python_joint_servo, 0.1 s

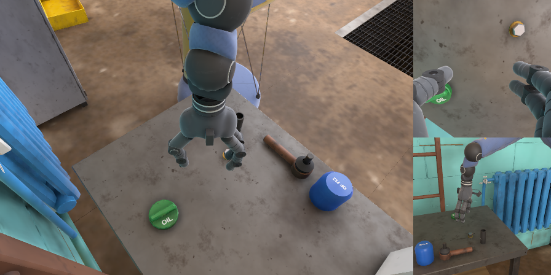R joints -14 120 1 107 -64 19 65, 617 -685 852, 8 -4 -100, 61 79 2, 86, tips 0 -55 177, 15 54 178, -15 54 178. Torso joints 474. Camera 821 -894 1388, -39 39 -83, 66 75 4
arm.servo_j([-0.247, 2.097, 0.023, 1.869, -1.109, 0.335, 1.139])
arm.gripper.move(0.086)
arm.move_thumb(0.000, -0.055, 0.177)
arm.move_index(0.015, 0.054, 0.178)
arm.move_middle(-0.015, 0.054, 0.178)
torso.move(0.474)

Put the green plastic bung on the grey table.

arm.servo_j([-0.276, 2.101, 0.001, 1.752, -1.126, 0.389, 1.088])
arm.gripper.move(0.087)
